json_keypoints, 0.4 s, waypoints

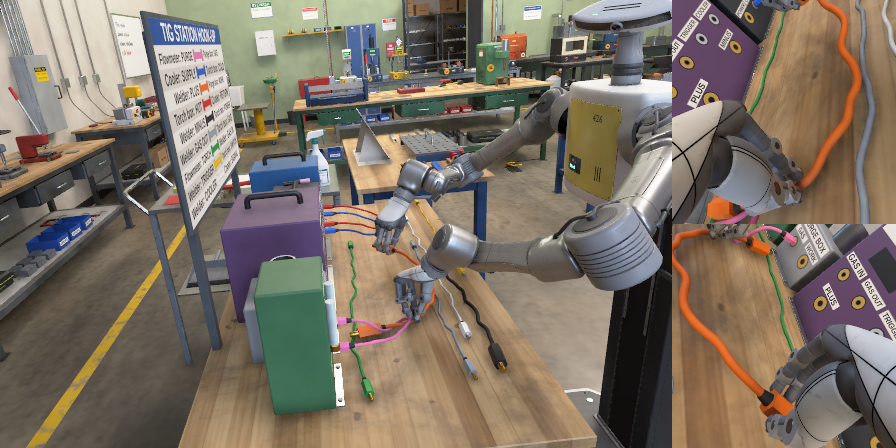R 606 -181 60, 15 -15 -98, 71 70 0, 20, tips 16 32 133, 26 68 135, 7 69 135, -11 47 60. L 598 134 22, 14 11 -98, -59 81 1, 0, tips 16 -38 136, 27 -54 136, 8 -53 135, -11 -44 62. Base. Camera 775 1116 650, -1 -93 -36, -99 5 -9
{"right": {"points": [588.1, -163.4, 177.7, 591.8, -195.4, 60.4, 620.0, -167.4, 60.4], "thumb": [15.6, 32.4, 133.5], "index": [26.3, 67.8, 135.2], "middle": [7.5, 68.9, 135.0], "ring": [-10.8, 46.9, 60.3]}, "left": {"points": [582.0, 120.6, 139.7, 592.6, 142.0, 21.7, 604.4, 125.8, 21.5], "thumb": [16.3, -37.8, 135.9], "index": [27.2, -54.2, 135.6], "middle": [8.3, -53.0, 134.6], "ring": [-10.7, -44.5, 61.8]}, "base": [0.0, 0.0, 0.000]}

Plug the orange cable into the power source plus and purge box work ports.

{"right": {"points": [587.8, -145.7, 193.4, 596.8, -172.5, 76.1, 614.3, -155.0, 76.1], "thumb": [12.6, 58.3, 123.5], "index": [23.4, 54.5, 131.2], "middle": [6.0, 57.6, 130.6], "ring": [-10.8, 47.0, 60.3]}, "left": {"points": [578.7, 145.3, 147.9, 585.8, 160.7, 28.6, 594.6, 142.7, 28.5], "thumb": [21.3, -73.8, 120.7], "index": [21.1, -38.9, 129.4], "middle": [5.3, -41.1, 127.6], "ring": [-10.7, -46.0, 60.6]}, "base": [-0.1, -0.2, 0.000]}
